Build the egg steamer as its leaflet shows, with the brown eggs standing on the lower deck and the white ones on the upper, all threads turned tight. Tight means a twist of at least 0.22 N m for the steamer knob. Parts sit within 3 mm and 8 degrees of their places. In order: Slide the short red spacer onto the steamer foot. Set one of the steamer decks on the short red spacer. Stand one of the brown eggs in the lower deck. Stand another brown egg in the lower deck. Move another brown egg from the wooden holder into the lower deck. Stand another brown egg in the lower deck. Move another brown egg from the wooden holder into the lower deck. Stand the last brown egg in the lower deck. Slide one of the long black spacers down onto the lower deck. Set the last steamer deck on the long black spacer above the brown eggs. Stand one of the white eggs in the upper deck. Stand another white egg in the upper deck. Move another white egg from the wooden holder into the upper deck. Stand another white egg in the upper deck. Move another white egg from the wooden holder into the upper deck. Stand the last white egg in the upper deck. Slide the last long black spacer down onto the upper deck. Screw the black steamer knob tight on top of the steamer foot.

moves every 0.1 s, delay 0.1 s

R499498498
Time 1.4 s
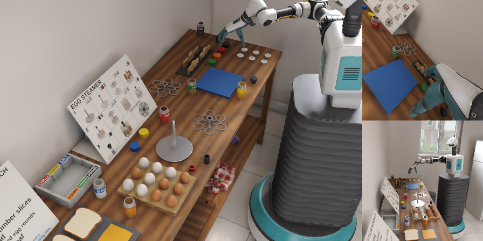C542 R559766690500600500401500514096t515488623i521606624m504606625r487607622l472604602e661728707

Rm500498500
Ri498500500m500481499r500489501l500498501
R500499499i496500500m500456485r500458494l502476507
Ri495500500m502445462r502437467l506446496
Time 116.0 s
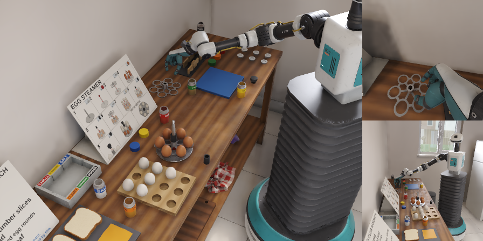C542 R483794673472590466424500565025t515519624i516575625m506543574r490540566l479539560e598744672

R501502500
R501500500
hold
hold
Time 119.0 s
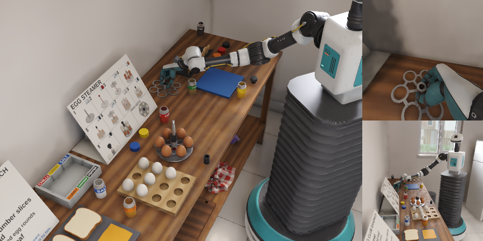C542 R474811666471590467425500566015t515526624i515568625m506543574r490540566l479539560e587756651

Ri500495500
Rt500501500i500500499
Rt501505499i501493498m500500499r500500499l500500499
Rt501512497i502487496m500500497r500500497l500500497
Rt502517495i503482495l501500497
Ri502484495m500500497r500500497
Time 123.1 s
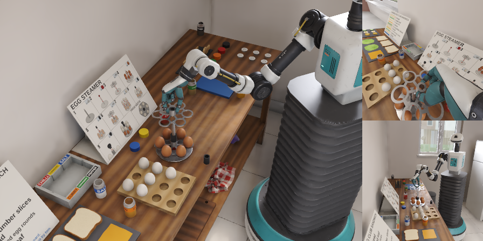C542 R487763559502590456400500496011t514529624i515564625m506545562r490543556l478542550e579761595

R502502494
hold
hold
R501498499500499500500
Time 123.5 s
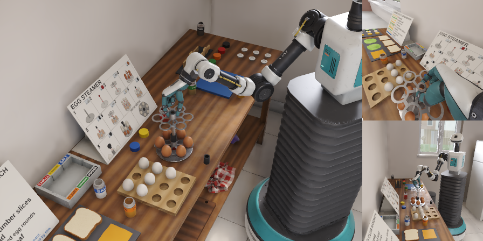C542 R487765556502590456400500495011t514529624i515564625m506545562r490543556l478542550e580761593

hold
hold
R502504499500501501500
R503510498501502501500
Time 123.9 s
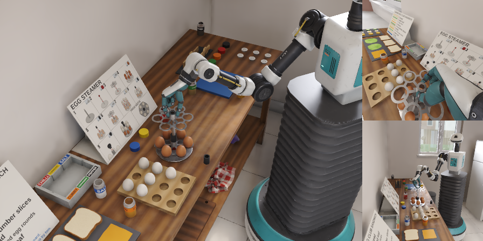C542 R487765556502590456400500495011t514529624i515564625m506545562r490543556l478542550e580761593

R503514498
R501514499
R501515500
R501516500
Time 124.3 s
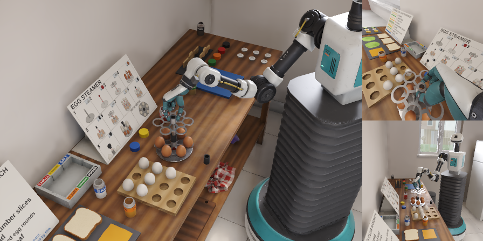C542 R488771556501590457400499496011t514529624i515564625m506545562r490543556l478542550e582763593

R501519500
R501522500
R501522500
R501517499
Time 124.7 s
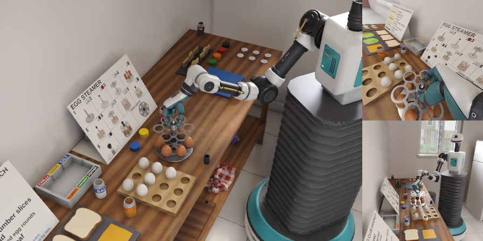C542 R488780556501590457400500496011t514529624i515564625m506545562r490543556l478542550e585765594

R501511499
R501507500
R501503500
hold
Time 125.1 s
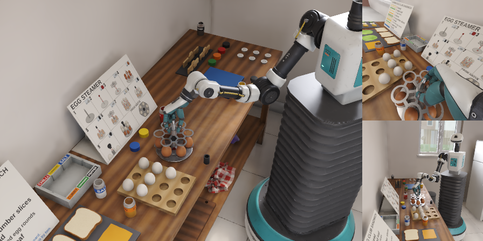C542 R488787556501590457400500496011t514529624i515564625m506545562r490543556l478542550e587767595

hold
Rt502513496i502489497
R501498499t501504499i501496499
Rt500499500i500501500
Rt500497500i500503500
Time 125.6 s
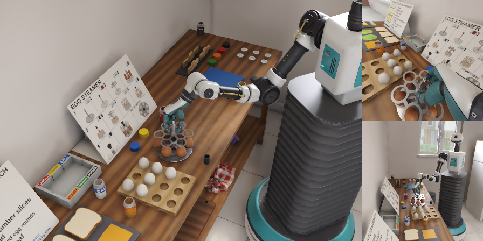C542 R488788556501590457400499496012t515528624i515564625m506545562r490543556l478542550e587767595

Rt500495500i500505500
Rt501493500i500507500m500499505r500498504l500498504
Rt501495500m500498507r500499503l501497504
Rm500499508r500498507l500499504
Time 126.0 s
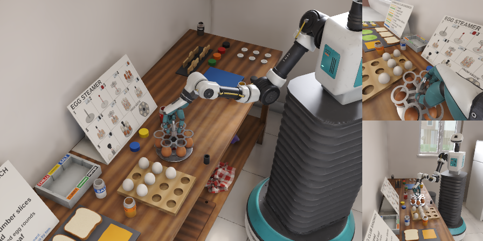C542 R487787556501590457400499496020t515523624i515570625m506545563r490542557l478541551e587767595

R501497501t499500500m500500506r500500504l501500502
R501492505t500501500m500500505r500500504l500500502
R501486511t500494500i500506500r500500502
R501477515t500493500i500507500r500500502l500500502
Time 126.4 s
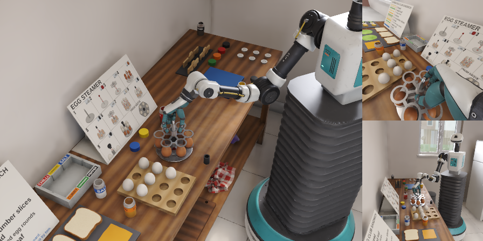C542 R487786557501590457400499496023t515521624i515573625m506544572r490541563l478540556e587767595

R501469516r500500502
R500462513l501500502
R501460508r500499501
R501466503
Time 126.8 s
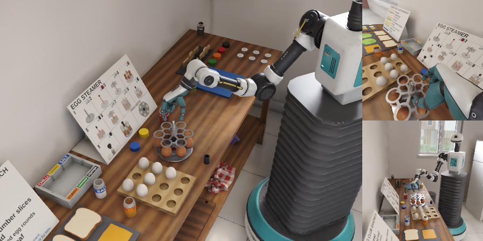C542 R487774563501590457400499496033t515514624i515580625m506544574r490541565l478540558e583765600

R501475500l500500501
R501486500
Rl500499501
hold
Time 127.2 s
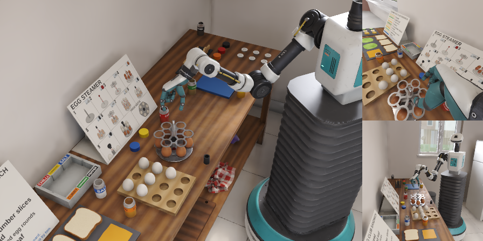C542 R487764564501590457400499496033t515514624i515580625m506544574r490540566l478540559e579762600

hold
hold
hold
R501499499
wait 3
B502502499
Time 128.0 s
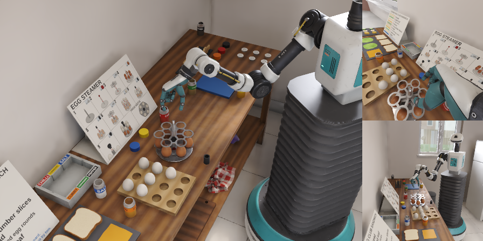C542 R487764564501590457400499496033t515514624i515580625m506544574r490540566l478539560e579762600

B506508497
B512516495
B518524492
B524532489
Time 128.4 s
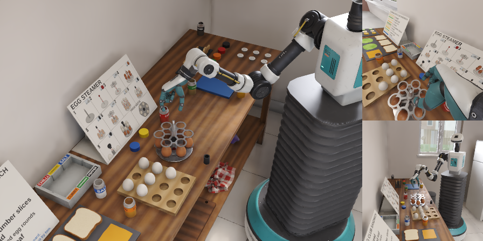C542 R486764562501590457400499497033t515514624i515580625m506544574r490540566l478539560e578762596

B530538486
B534543484
B537548483
B540551482
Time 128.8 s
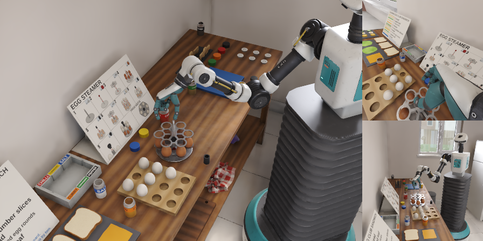C542 R480764548499590457400499501033t515514624i515580625m506544574r490540566l478539560e574762579

B541552482
B541552482
B541551481
B538548482
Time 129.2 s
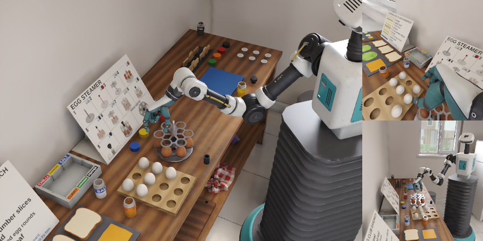C542 R471764530497590457400499507033t515514624i515580625m506544574r490540566l478539560e566762556

B534544484
B531540486
B526533489
B520526491
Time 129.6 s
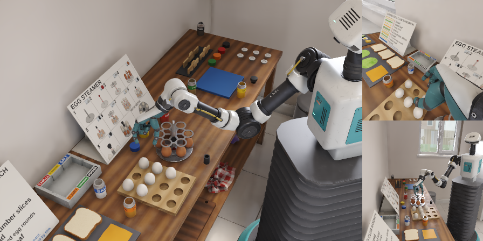C542 R461764514494590457401499512033t515514624i515580625m506544574r490540566l478539560e557762534

B514518493
B508510496
R502498501
hold
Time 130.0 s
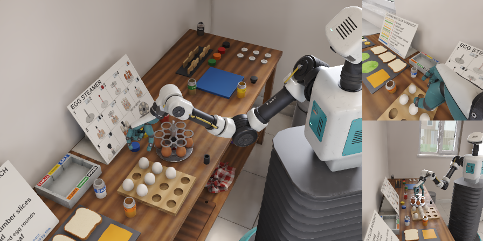C542 R458764509494590458401499514033t515514624i515580625m506544574r490540566l478539560e555762529

hold
hold
hold
hold
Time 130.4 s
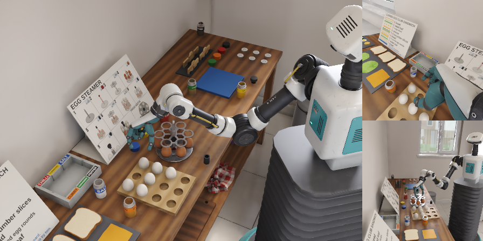C542 R459764510494590457401499514033t515514624i515580625m506544574r490540566l478539560e555762528

hold
hold
R505503503503496500500
R508508507507492499500
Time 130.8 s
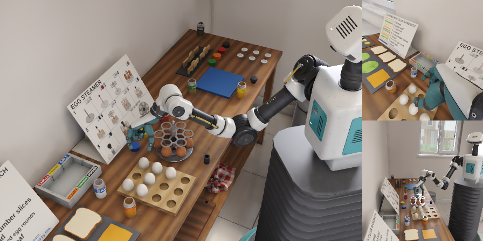C542 R458764509494590457401499514033t515514624i515580625m506544574r490540566l478539560e555762528

R513515513512488499500
R517520516515485500500
R518522517516483501500
R518522517516483501500
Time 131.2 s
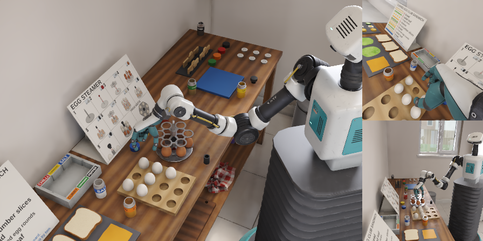C542 R463771515500596472400499496033t515514624i515580625m506544574r490540566l478539560e557764532

R516520514514486502500
R513516511511489502500
R510514508508491502500
R507512506506494502500
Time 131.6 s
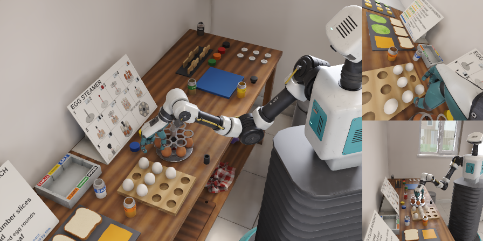C542 R470781522502600493403500475033t515514624i515580625m506544574r490540566l478539560e563768536

R505509504504496501500
R504507502502497500500
R502504500
R502501500
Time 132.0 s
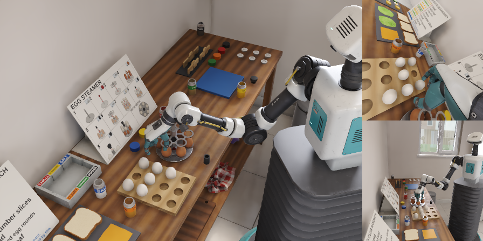C542 R472786525500600499405500468033t515514624i515580625m506544574r490540566l478539560e566770537

hold
hold
hold
R500508495501500501500
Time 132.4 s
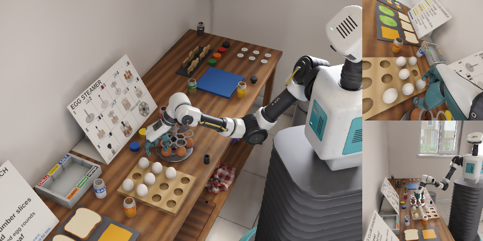C542 R472786525500600499405500468033t515514624i515580625m506544574r490540566l478539560e567770538

R499519491
R499530491
R499534494
R501530496
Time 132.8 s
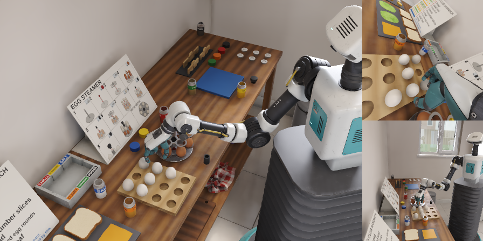C542 R471797522500600500405500468033t515514624i515580625m506544574r490540566l478539560e569771535

R502522499
R501513500
R501505499
R501501499
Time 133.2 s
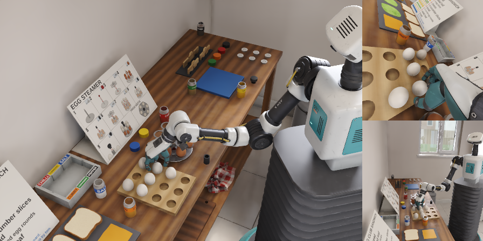C542 R471806522500600500405500468033t515514624i515580625m506544574r490540566l478539560e572773534

hold
hold
Rt501505500i500495500
hold
Rt500505500i500495500
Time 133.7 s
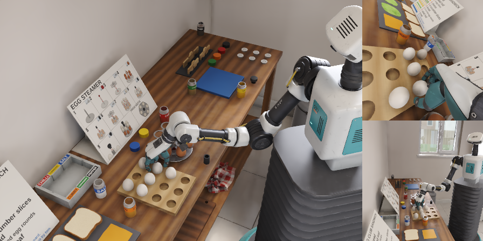C542 R471806522500600500405500468032t515514624i515579625m506544574r490540566l478539560e572773533

Rt500504500i500495500
Rt500504500
Rt500504500i500501500
Rt500499500i500499500
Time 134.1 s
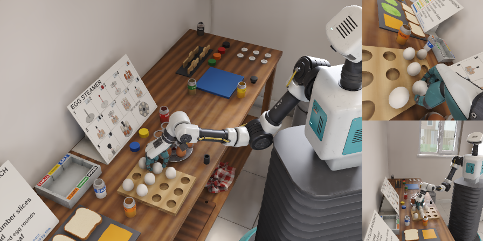C542 R471806522500600500405500468024t515520624i515574625m506544574r490540566l478539560e572773533

Rt500505499i500493499m500500499r500500499l501500499
Rt501510498i501488498m500500497r500500497l501500497
Rt501514497i502485497
Rm500500497r500500497l501500497
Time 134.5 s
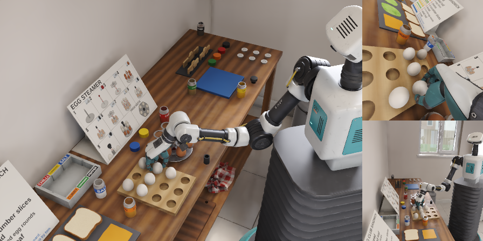C542 R471806522500600500405500468022t515521624i515573625m507544573r490540565l479539558e572773533

Rt501514497i502485497m500500497r500500497l501501497
Rm500500497
Rm500500497r500500497l500500498
Rm500500497r500501497l500500498
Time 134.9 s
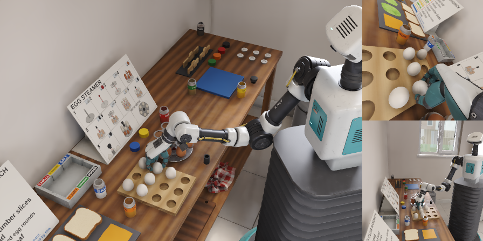C542 R471806522500600500405500468021t515522624i516572625m507544569r490540561l479540555e572773533

R501496499
R501487499m500500497r500501498l500501498
R501475500
R501461504
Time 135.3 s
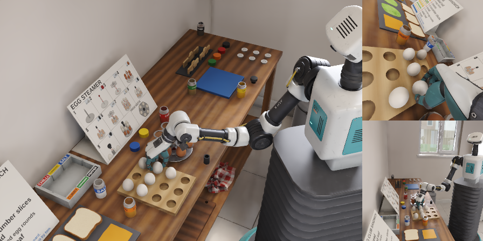C542 R471803522500600500405500468021t515522624i516572625m507544565r490541558l479540552e571772534

R501451509500499500500i501486497m500501498r500501499l500501499
R501445518500497500500
R502444527500496500500
R502451534500495500500r499501499l500501500
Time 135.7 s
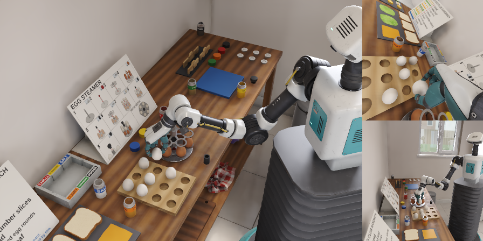C542 R472782528499600500406499465022t515522624i515572625m507545563r490542557l478541551e564768544

R502459538500495500500
R503475539500495499500
R503489536500495499500
R503504532500495500500
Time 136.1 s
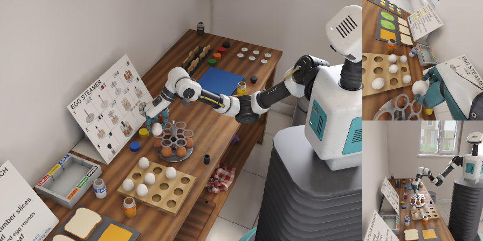C542 R472769542499600500409500459022t515522624i515572625m507545563r490542556l478542551e562761560

R502514525500496500500
R502517517500498500500
R502516510
R501512504500499501500
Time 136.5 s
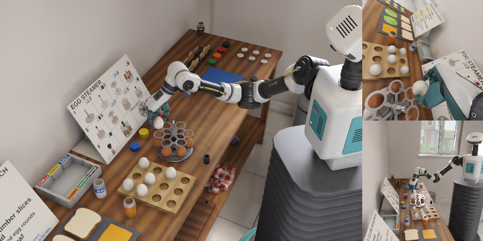C542 R473775554500600500411500454022t515522624i515572625m507545563r490542556l478542551e567756574

R501508501
R501503499500500500500
R501501499
hold
